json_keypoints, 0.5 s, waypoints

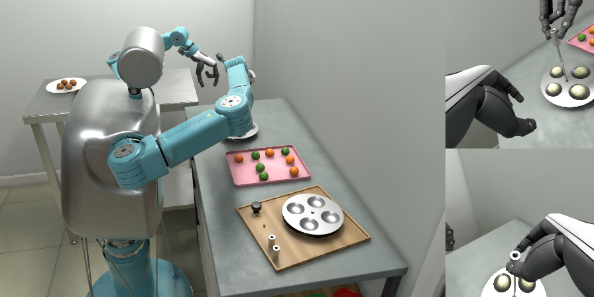R 482 287 204, -26 56 -79, 91 42 0, 5, tips 16 31 124, 16 58 126, 6 45 63. L 385 425 176, 0 -21 -98, -100 0 0, 22, tips 15 -21 124, 15 -73 126, 6 -44 74. Base. Camera 211 -1045 793, 13 83 -54, 99 -16 -2
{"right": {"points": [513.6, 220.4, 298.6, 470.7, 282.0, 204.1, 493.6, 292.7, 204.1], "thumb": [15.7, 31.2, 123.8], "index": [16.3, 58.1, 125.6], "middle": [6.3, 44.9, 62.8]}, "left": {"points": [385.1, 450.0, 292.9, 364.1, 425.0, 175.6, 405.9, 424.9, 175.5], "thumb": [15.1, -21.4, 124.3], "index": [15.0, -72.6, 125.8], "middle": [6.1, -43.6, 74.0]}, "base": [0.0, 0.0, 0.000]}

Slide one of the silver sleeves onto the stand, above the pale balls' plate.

{"right": {"points": [513.4, 220.4, 244.4, 472.9, 283.1, 150.0, 491.0, 291.6, 149.9], "thumb": [17.2, 43.8, 120.0], "index": [17.8, 46.4, 121.5], "middle": [6.2, 44.9, 62.6]}, "left": {"points": [385.1, 449.8, 292.7, 364.1, 424.9, 175.3, 406.1, 424.7, 175.4], "thumb": [14.9, -20.7, 124.3], "index": [14.9, -72.4, 125.8], "middle": [6.1, -43.8, 74.3]}}
